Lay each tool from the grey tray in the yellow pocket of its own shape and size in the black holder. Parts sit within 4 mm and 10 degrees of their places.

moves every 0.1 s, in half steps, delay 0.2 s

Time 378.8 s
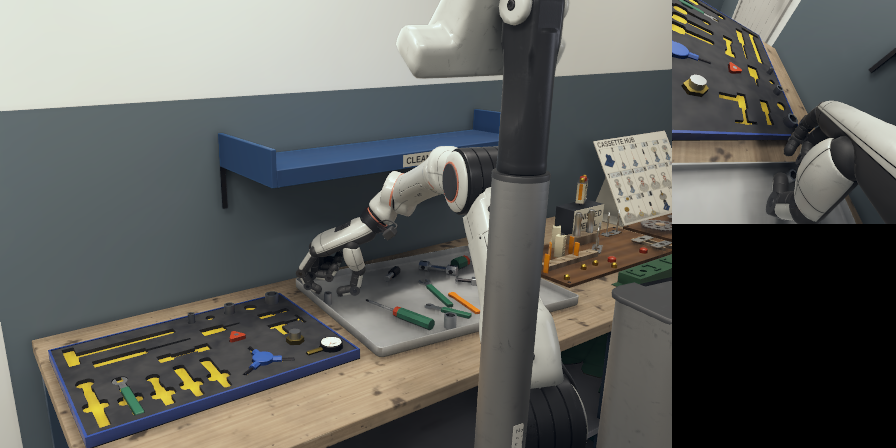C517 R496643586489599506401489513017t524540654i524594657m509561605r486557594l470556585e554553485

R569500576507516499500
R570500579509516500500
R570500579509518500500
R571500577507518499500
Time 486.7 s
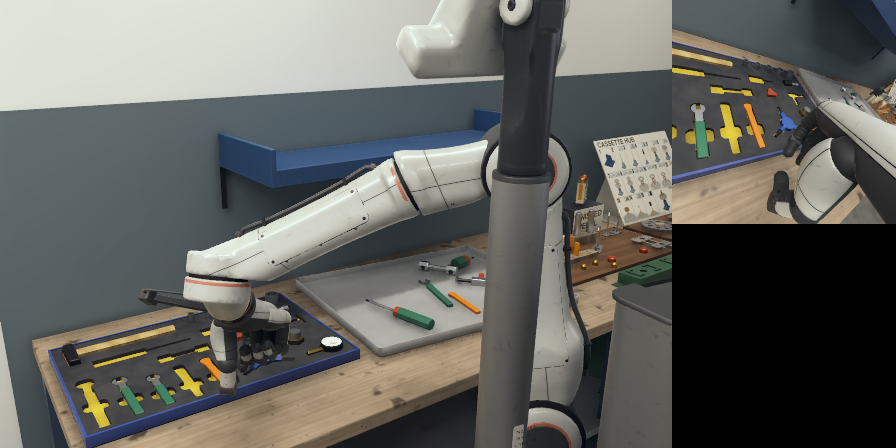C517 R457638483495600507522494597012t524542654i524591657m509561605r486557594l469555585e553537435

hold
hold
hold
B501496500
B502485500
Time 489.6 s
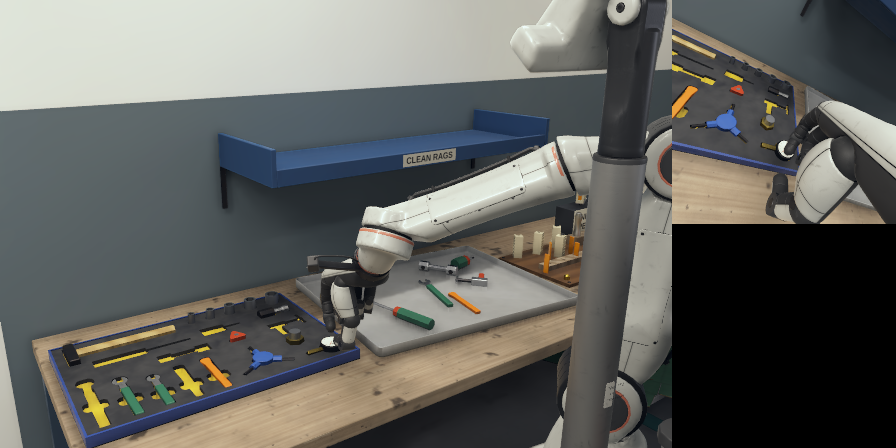C517 R498636514490599501470496595018t524539654i524595656m509561606r486557594l469555585e609538449

R524500528501470503500
R521498525501474503500
R519500524500476504500
R520500522501478503500
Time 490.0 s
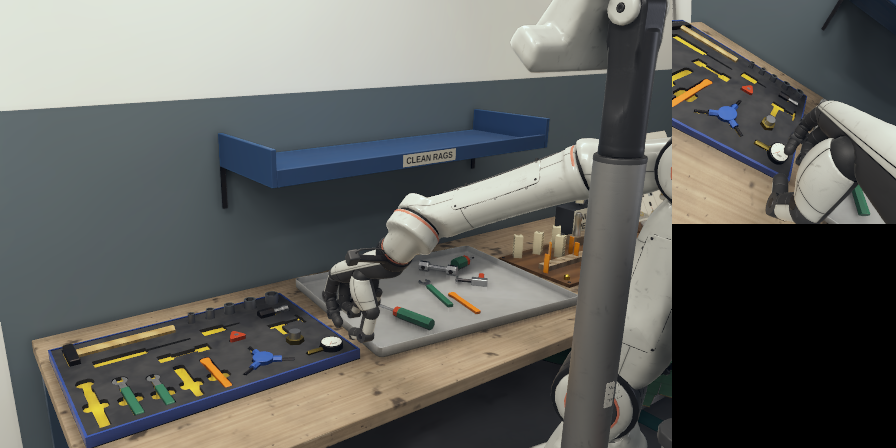C517 R503636520488599497448496585018t524539654i524595656m509561606r486557594l469555585e613539442

R518500521501480503500
R518500521499478502500
R517502520499478502500
R517502520501478503500
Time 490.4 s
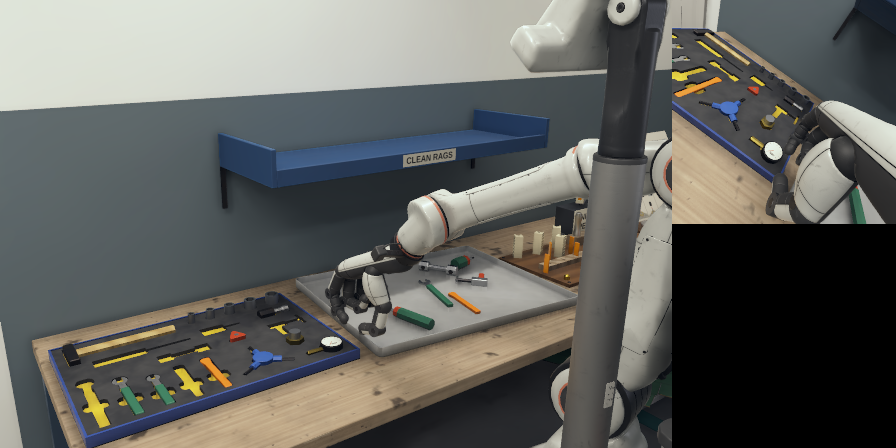C517 R507636524487599495434495575018t524539654i524595656m509561606r486557594l469555585e611540439

R518502521501476503500
R519502524499474502500
R522502527498472504500
R524504531498468504500
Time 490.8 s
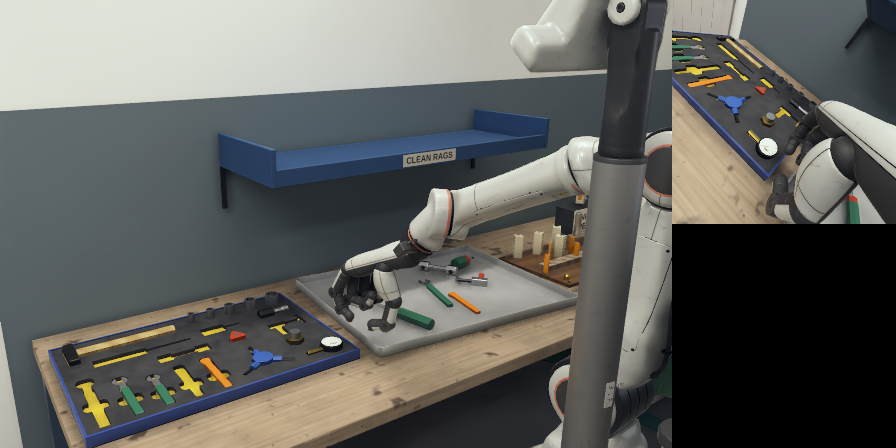C517 R510636529486599493422494562018t524539654i524595656m509561606r486557594l469555585e606539439

R526504532498464504500
R526504532498462504500
R528506533498462504500
R530506534497462501500
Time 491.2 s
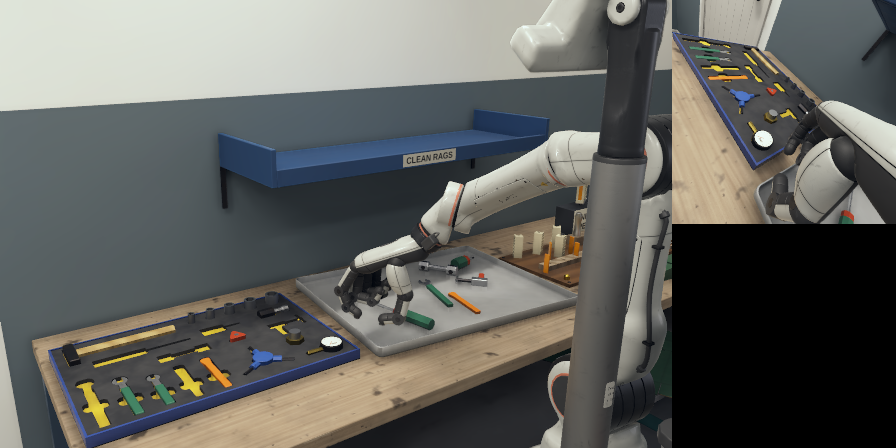C517 R515637535486598488409492541018t524539654i524595656m509561606r486557594l469555585e598537447

R529506535497462501500
R527506534497462501500
R526508532496462500500
R528506533496462500500
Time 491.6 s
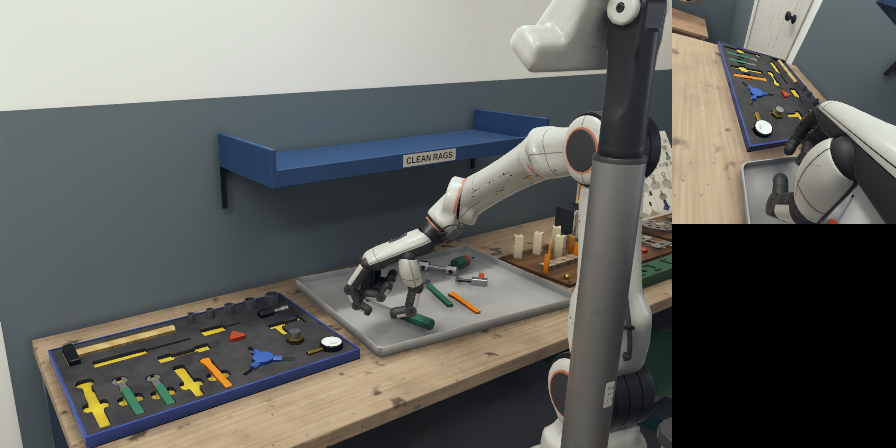C517 R521638542487598483401490514018t524539654i524595656m509561606r486557594l469555585e592537462

R528506533496462500500
R526506532496464500500
R526508532496462500500
R526506532496462500500
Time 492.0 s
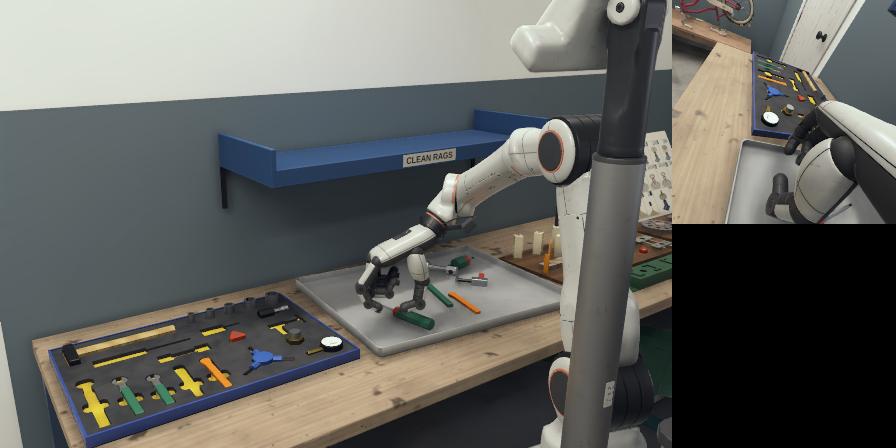C517 R527639549492597478402488486018t524539654i524595656m509561606r486557594l469555585e588541479

R524506531496462498500
R524508531496462498500
R525510529496462498500
R527512530496462498500
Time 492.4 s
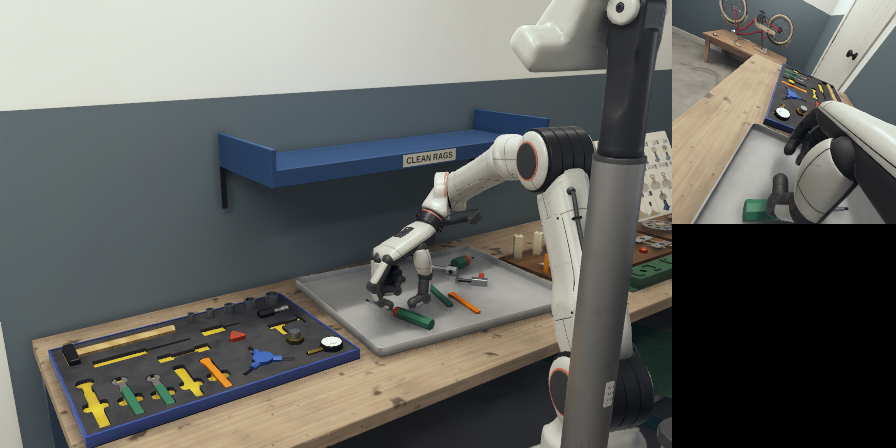C517 R532640556497597475410487459018t524539654i524595656m509561606r486557594l469555585e585548495

R524512528497464496500
R517514523497472496500
R512514515497478496500
R509512509498486495500
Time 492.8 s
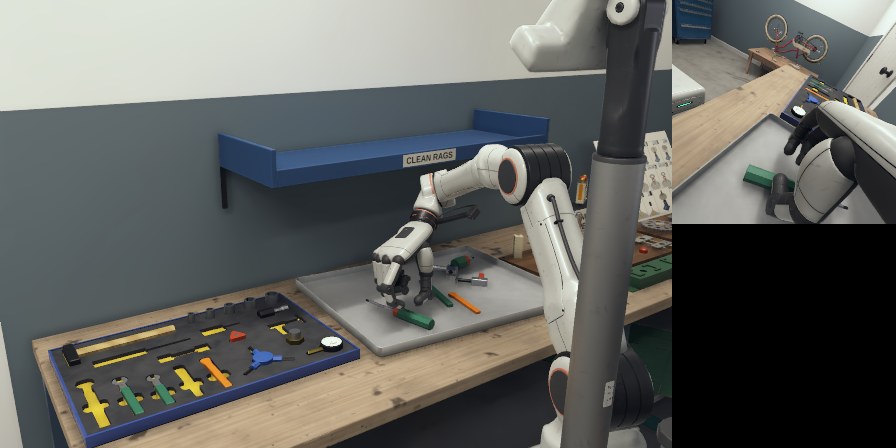C517 R538643563504596473424485437018t524539654i524595656m509561606r486557594l469555585e582556508

R504508505499494497500
hold
hold
hold
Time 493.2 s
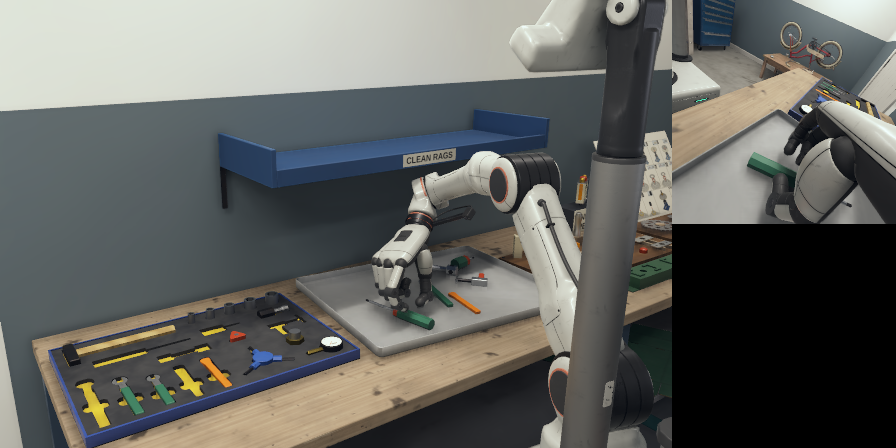C517 R539645565507596472429485431018t524539654i524595656m509561606r486557594l469555585e580561513

R501500498
R501502498
R500510496
R498520495503500499500
R499522497
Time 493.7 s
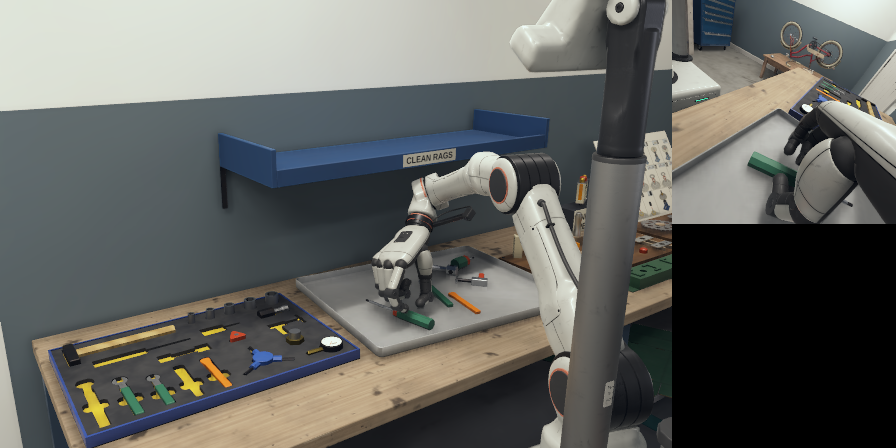C517 R539646565508596472429486431018t524539654i524595656m509561606r486557594l469555585e580562513

R498516499
R501512498
R501508498
R503504499
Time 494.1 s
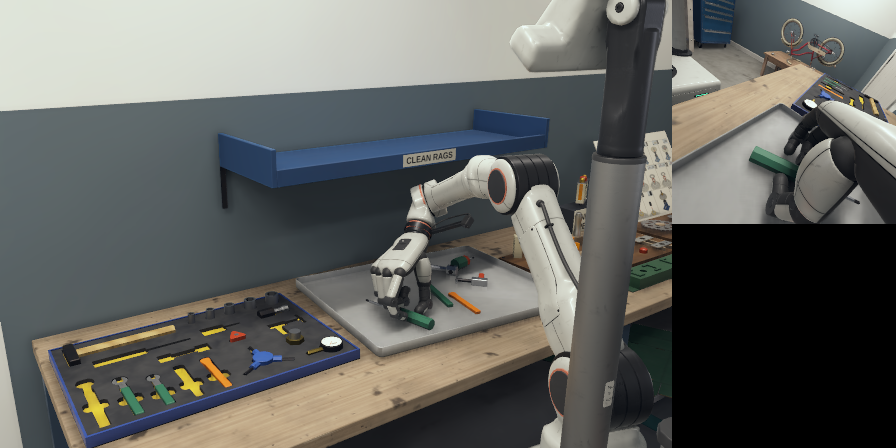C517 R539650565508596473429487431018t524539654i524595656m509561606r486557594l469555585e579562514

hold
R501498498
hold
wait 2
R499498497
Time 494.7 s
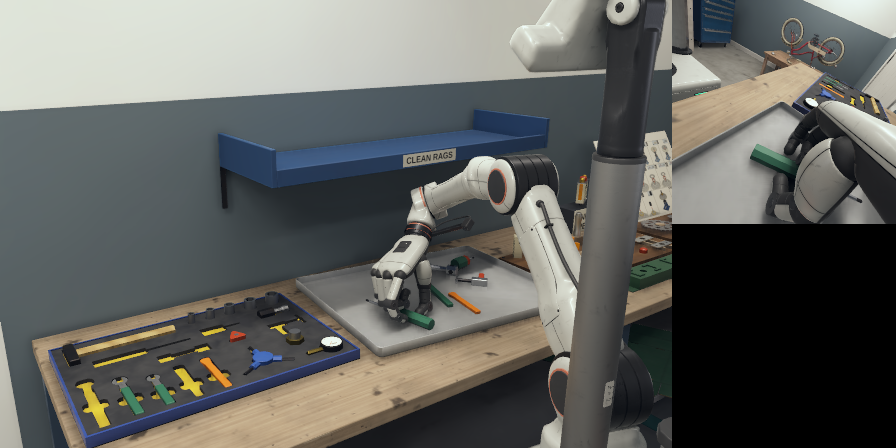C517 R539651565508596473429487431018t524539654i524595656m509561606r486557594l469555585e579562514

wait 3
Rt500507500i500495500
hold
Ri500495500
Rt500501500i500495500
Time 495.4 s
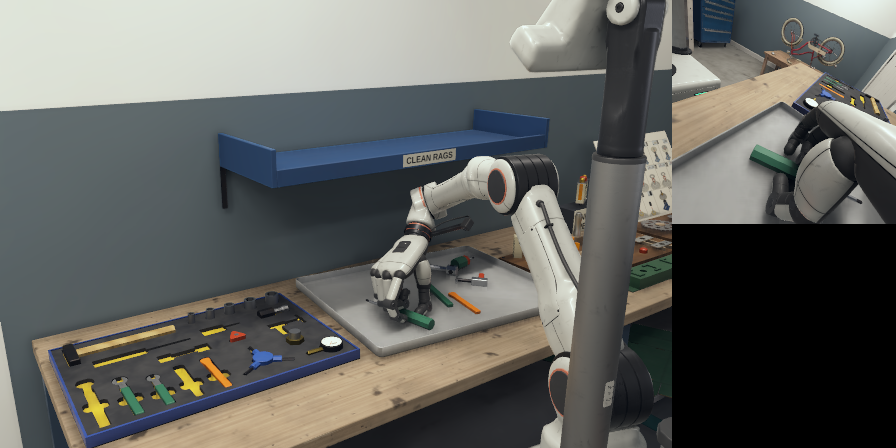C517 R539651564508596473429487431016t524540654i524594657m509561606r486557594l469555585e579562514

Ri500495500
Rt500501500i501495500
Rt500499500i500498499
Rt501503498i501496497m500500497r500501498l501501498
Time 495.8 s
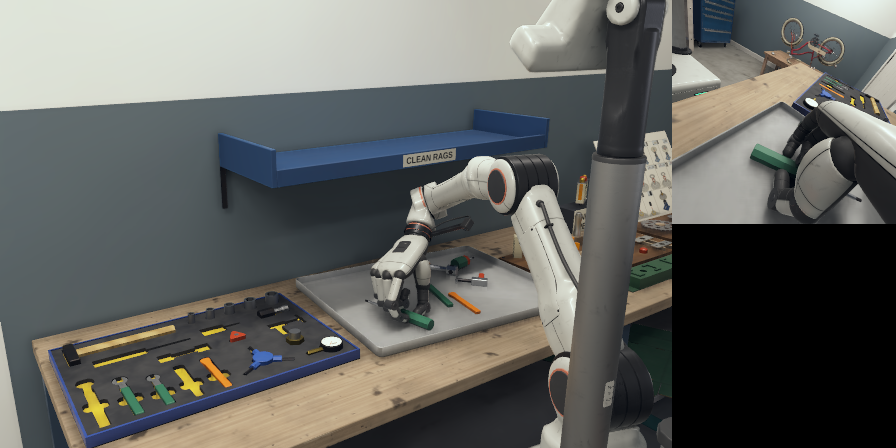C517 R539651564508596473429487431009t524545654i525588657m509561605r486557594l469555585e579562514

Rt501506497i501493496m500499495r500500496l501501496
Rt501508497i501493497r500500496
R501494498t501509497i501492497m500500495r500500496l501501496
R501488498m500500495r500500496l501501496
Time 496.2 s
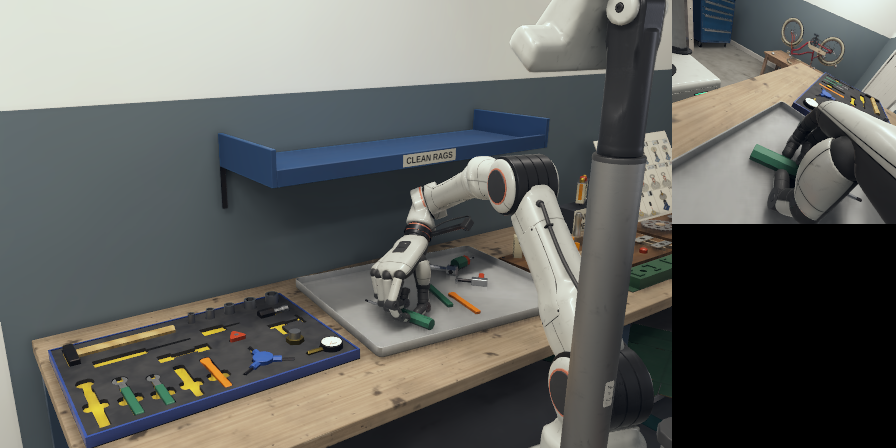C517 R539651564508596473429487431007t524545654i525586656m509561602r486557591l470556583e579562514

R501482498m500500496r500500496
R501480498m500500496r500501496l500501497
R501484498m500500496r499501496l500501497
R501490498m500500496r499501496l500501497
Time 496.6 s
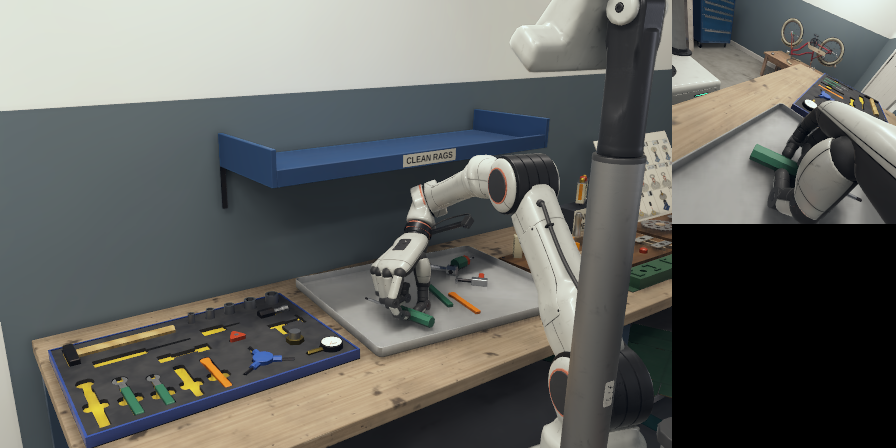C517 R539650564508596473429487431006t525546654i525586656m509561597r486557587l470557578e579562513

Rm500501497l500501497
Rm500502498r500502498
hold
Rm500502498r500502499l500501499
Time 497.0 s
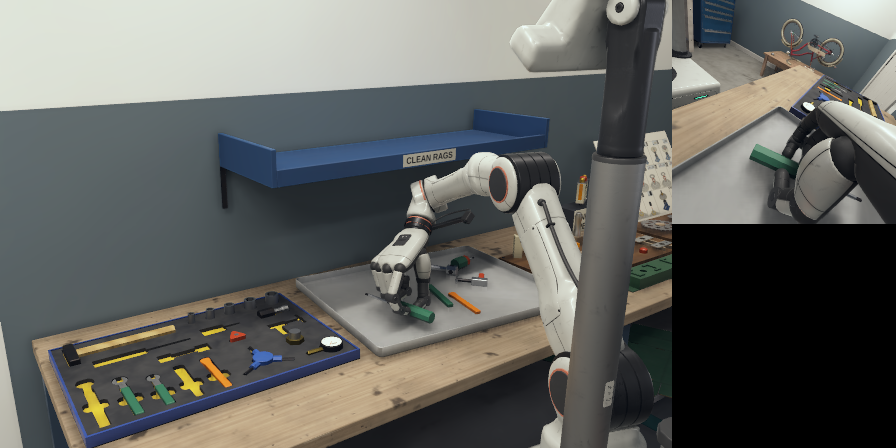C517 R539647564508596473429487431006t525546654i525586656m509561591r486558581l469559574e579561513

hold
R493492496500502500500
R476482490500508500500
R450476483500518500500
R425478474500528500500
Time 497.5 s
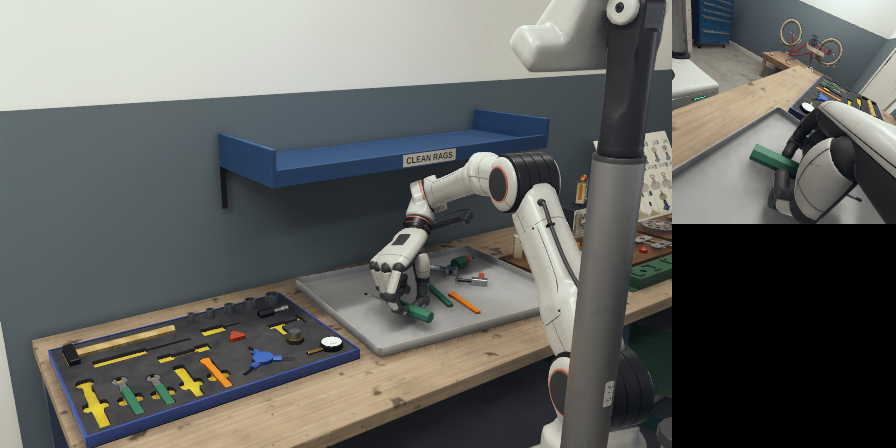C517 R537647564508596473428486432008t525546654i525586656m509564589r486560580l469560572e579561512

R409482471501534503500
R401486469501538503500
R400488470502538501500
R399488469504538502500
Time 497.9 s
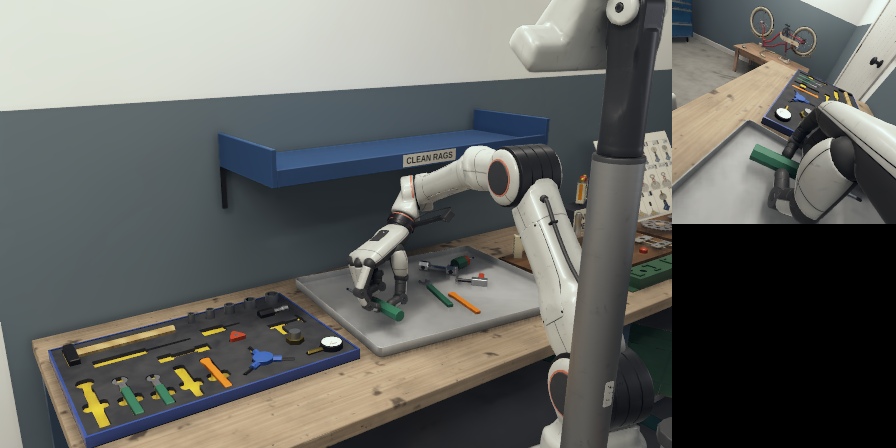C517 R520643559503596471415487449008t525546654i525586656m509564589r486560580l469560572e577557507

R397486469504540502500
R399486469503540504500
R398488471503538504500
R398488471504538502500
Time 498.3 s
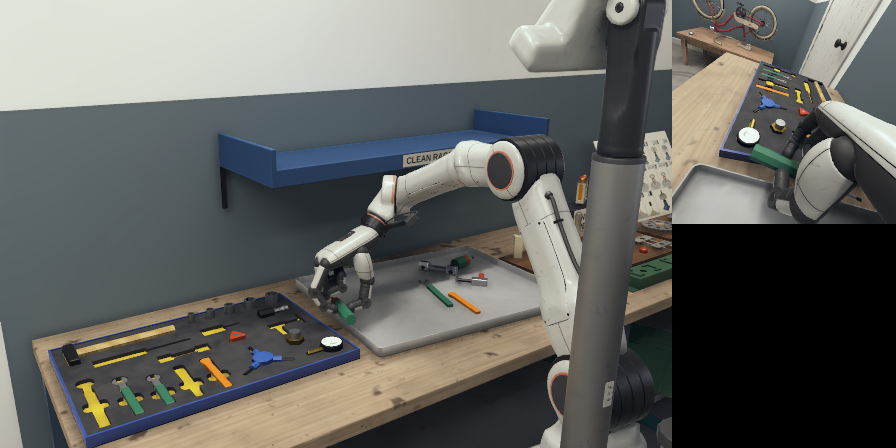C517 R497641552496596471404489474008t525546654i525586656m509564589r486560580l469560572e574551498

R399488469505538503500
R399490469505538503500
R399492469504538502500
R396494470504538502500
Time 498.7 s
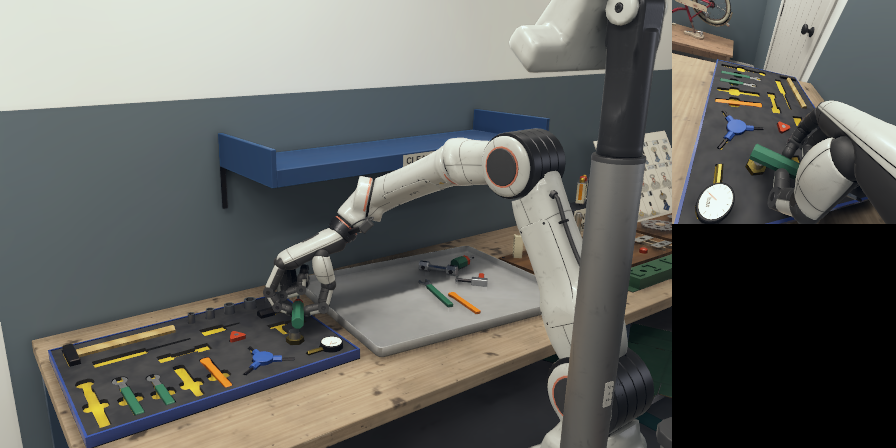C517 R475639546490596474401490501008t525546654i525586656m509564589r486560580l469560572e571548489

R397494469504538502500
R399494469504538502500
R400496470504538502500
R408496472504534502500
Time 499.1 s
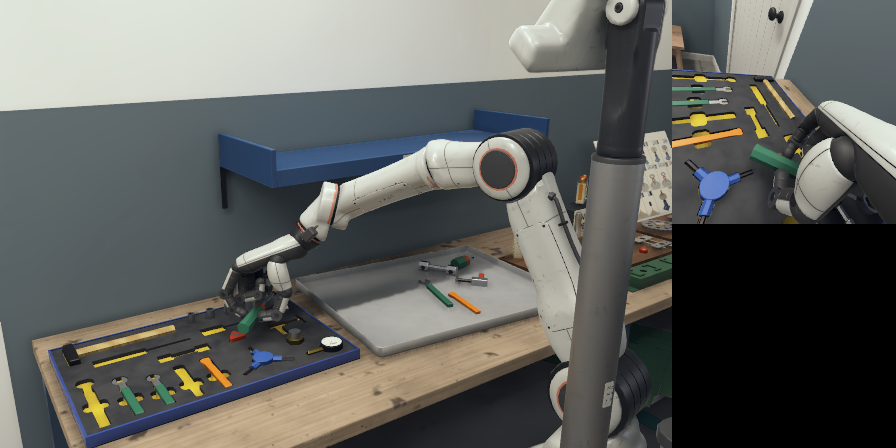C517 R455639541486596477404492525008t524546654i525586656m509564589r486560580l469560572e566547483

R415496473504532502500
R421498474504530502500
R427498475503526504500
R429498476503526504500
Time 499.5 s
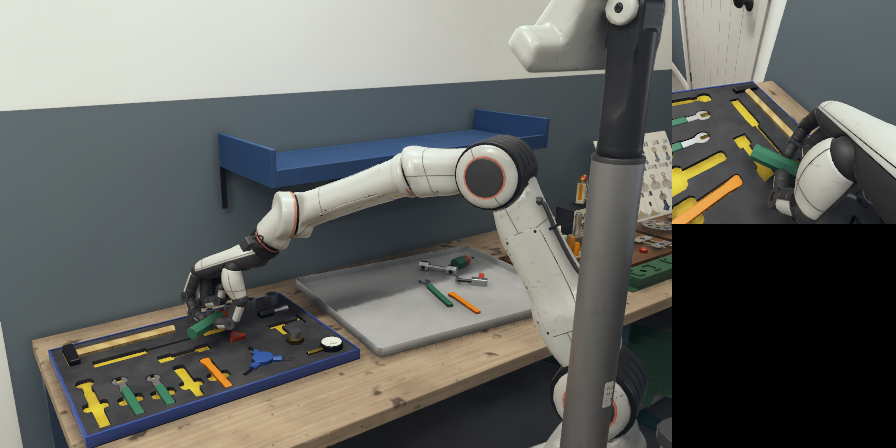C517 R432639534481597482414493551008t525546654i525586656m509564589r486560580l469560572e558549479

R428498478504526502500
R427502475504526502500
R427504475504528505500
R423508475504530505500
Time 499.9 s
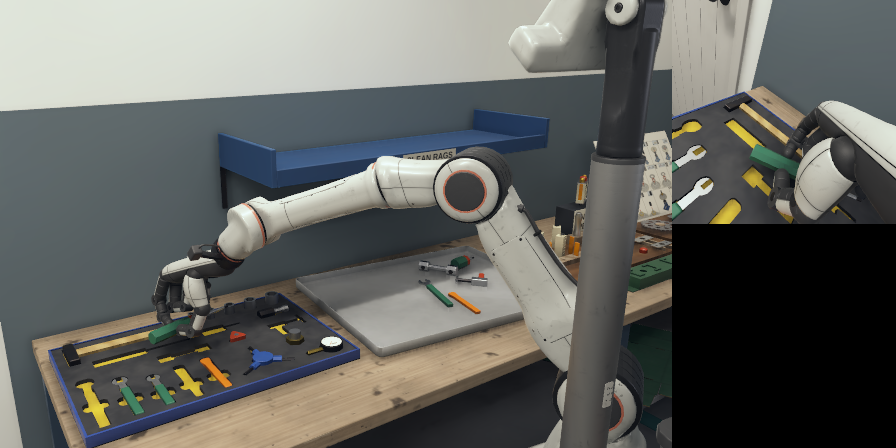C517 R416640530478597487426492567008t524546654i525586656m509564589r486560580l469560572e549553477

R423512475505528503500
R433518476505526503500
R449520480506520505500t501509496i501493498r499501499
R472514490504512505500
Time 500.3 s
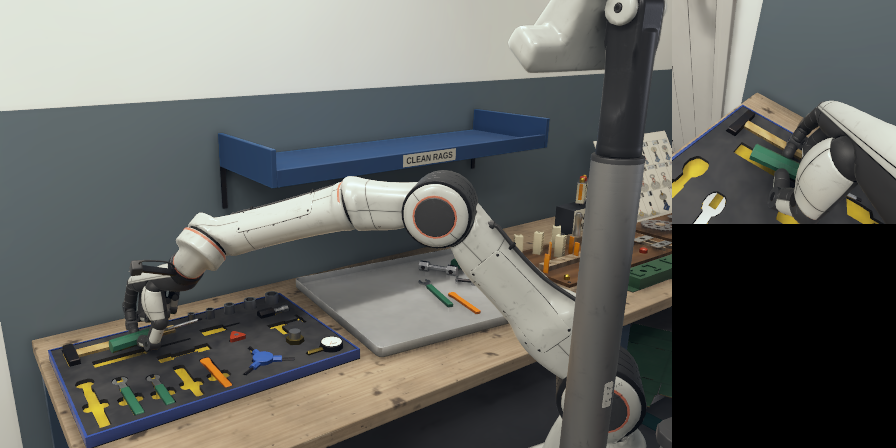C517 R401642525475597492439491579008t525546654i525586656m509564589r486560580l469560572e537561474

R488508496
R498502499502502501500
hold
hold
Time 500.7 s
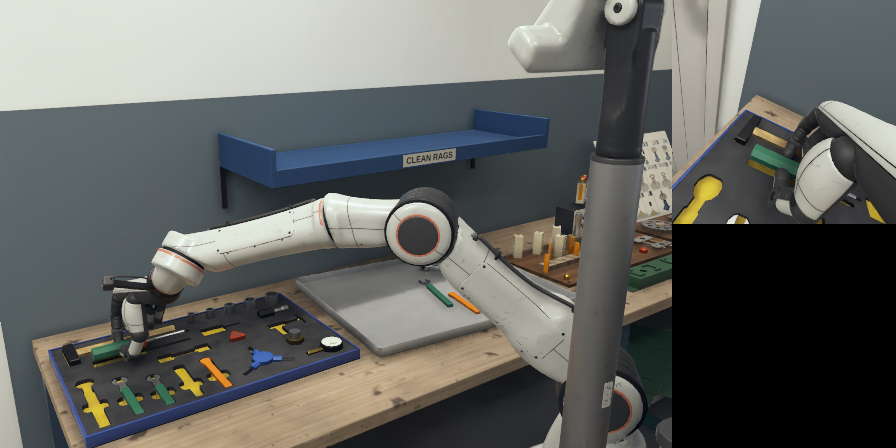C517 R394646523473596497448488585007t525546654i525586657m509564589r485561579l469560572e530567472

hold
hold
hold
R504496500
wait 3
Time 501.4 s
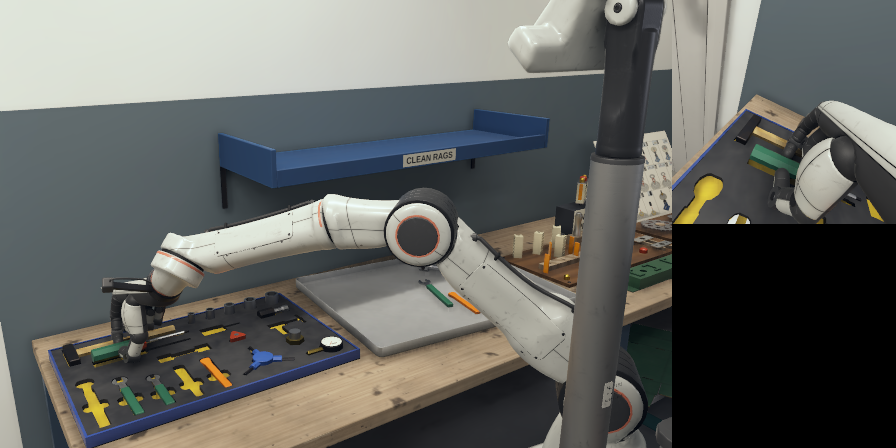C517 R394647523473596498448487585007t525546654i525586657m509564589r485561579l469560572e530568472

R504500497
R504502497
R501502498
R501504498
hold
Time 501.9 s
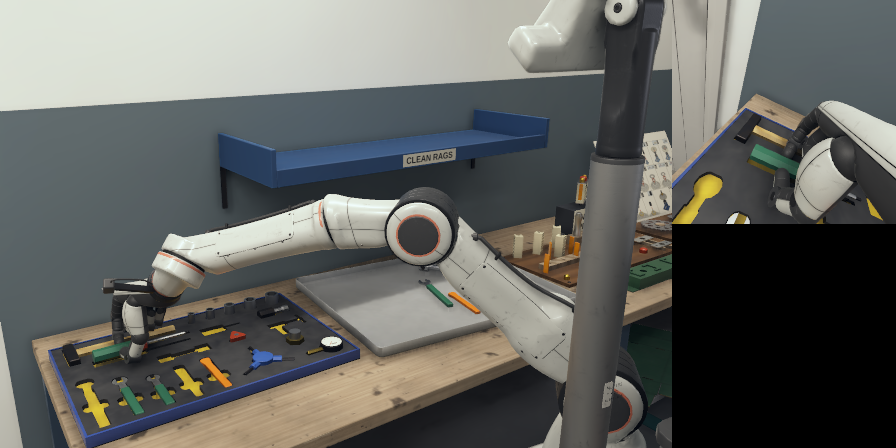C517 R394647523473596498448487585007t525546654i525586657m509564589r485561579l469560572e530567472

hold
R503496499
hold
hold
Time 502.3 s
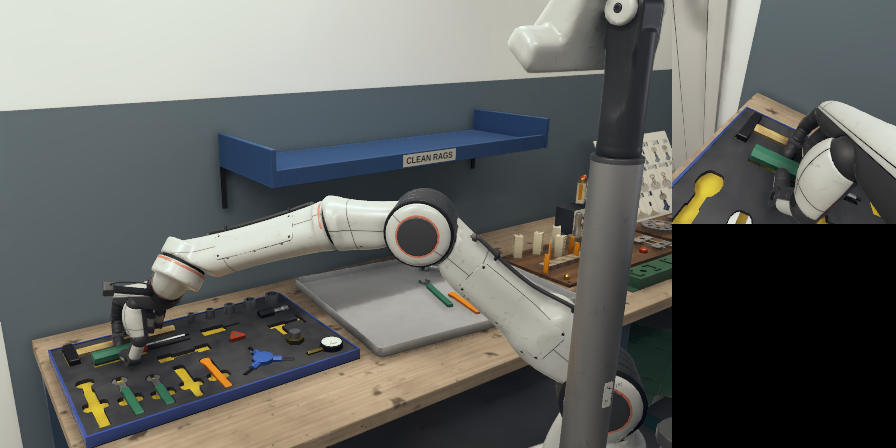C517 R394648523473596498448487585007t525546654i525586657m509564589r485561579l469560572e530568472

hold
Rt501504499i501496498
R503496499501502498500t501500500i500499500
R503496499500500500500t500499500i500501500
R503496499498500504500t500499500i500502500
R504496502499500502500t500498499i500502499
Rt499497500i499504500m500499502r500499501l500499501
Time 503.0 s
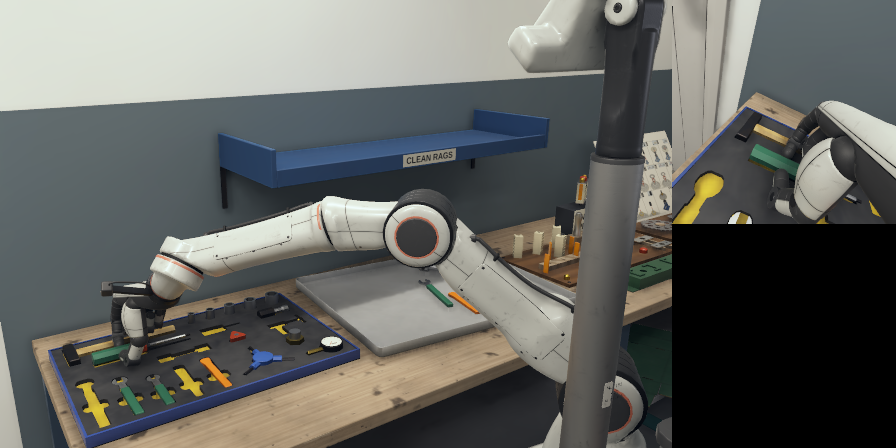C517 R394648523473596498449487585009t525545654i525587657m509564589r485561579l469560572e530568472

R504494500t499496501i499505500m500499508r500498506l501497504
R510490503m500497510r500498505l502496506
R528482512501498498500m500498510r500498509l501499505
R547478522500494496500m500500508l500499503
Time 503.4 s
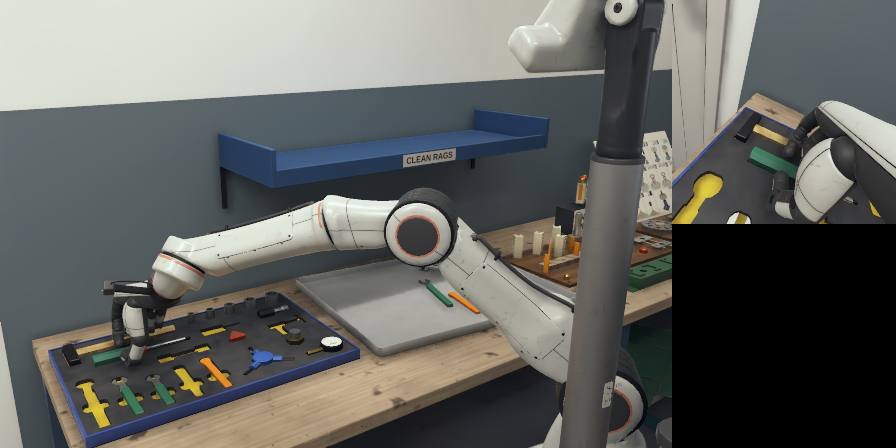C517 R394648523473596498449488585014t524542654i524592657m509563592r486559582l468558574e530568472

R570476534498492495500r500499507l500500502
R589478546498490495500i500499500m500501503r500500503l501500502
R597484551498490495500r500500503l501500502
R599488552498490495500l501500502
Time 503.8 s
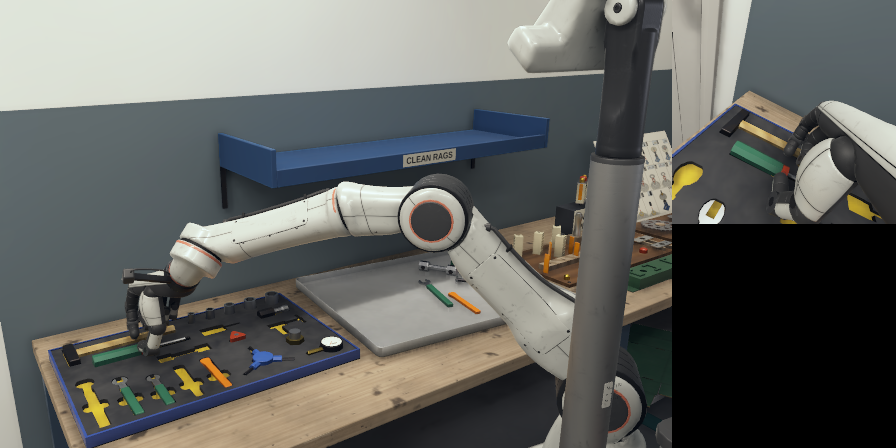C517 R403644528475597497445489583016t524540655i524594657m509562604r486557591l469556580e537561473

R601490553498490495500l500500502
R601490553499490493500l500500502
R601492553499488493500m500500501l501500502
R600494550499488493500
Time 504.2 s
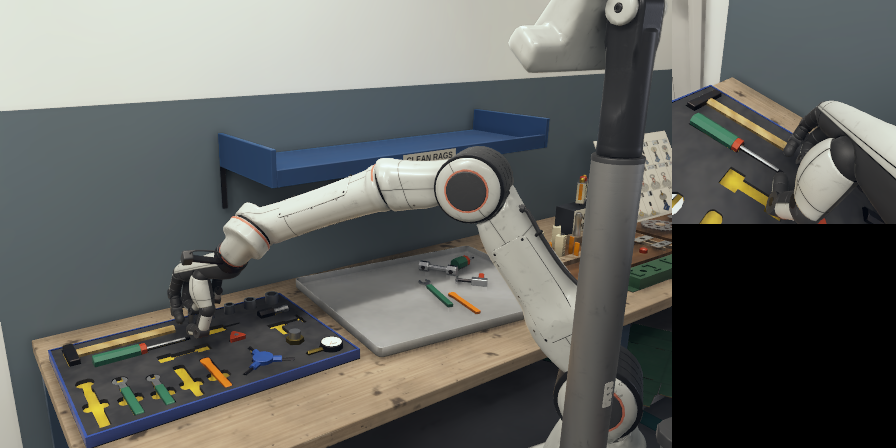C517 R424642539478597494439491579016t524540655i524593657m509562605r486557594l469556582e551552476

R602496551501490494500l501499501
R602496551500490496500
R600498550500490496500
R602498551500488496500
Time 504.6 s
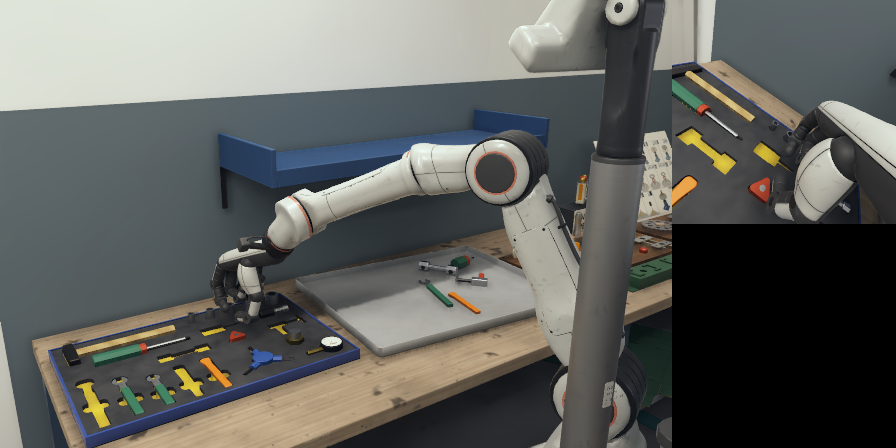C517 R446641551483598493432493573016t524540655i524593657m509562605r486557594l470556584e563546477

R603498549503488495500
R603498549503490495500
R603498549502490496500
R603500549502488496500
